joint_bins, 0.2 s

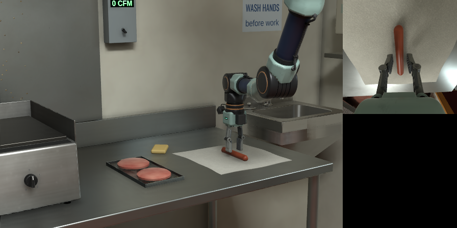R joints 18 23 66 0 -89 -12, 455 -147 37, 0 0 -100, -10 -99 0, 35. Torso joints 481. Base. Camera -914 1055 521, 81 -55 -20, -56 -83 -1

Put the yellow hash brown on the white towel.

124 126 152 129 110 135 198 128 128 128 128
